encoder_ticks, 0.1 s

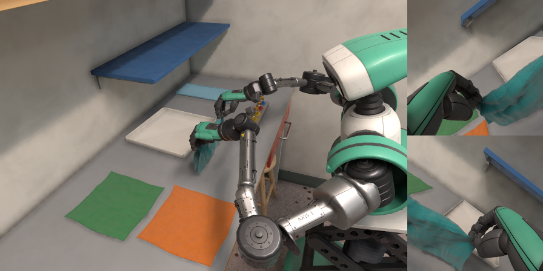R joints 83 54 -60 127 37 -76 65, 568 -116 175, 35 11 -93, 93 6 36, 0, tips 14 48 121, 21 56 125, 5 56 124, -12 52 122, -28 54 110. L joints 83 49 -61 127 33 -79 66, 566 89 175, 37 -11 -92, -92 7 -38, 0, tips 16 -56 117, 23 -57 124, 5 -55 124, -13 -53 122, -28 -54 109. Torso joints 151. Base. Camera 217 816 760, 35 -75 -56, -92 -39 -5
2991,2663,1365,3496,2470,1180,2790,0,14,48,121,21,56,125,5,56,124,-12,52,122,-28,54,110,2992,2607,1353,3492,2428,1150,2803,0,16,-56,117,23,-57,124,5,-55,124,-13,-53,122,-28,-54,109,151,0,0,2048

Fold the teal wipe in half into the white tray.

2992,2662,1365,3497,2470,1179,2791,0,23,87,91,19,28,110,5,43,117,-12,52,122,-27,54,110,2992,2607,1353,3492,2428,1150,2803,0,23,-85,94,19,-30,110,5,-43,118,-13,-52,122,-27,-55,109,151,0,0,2048
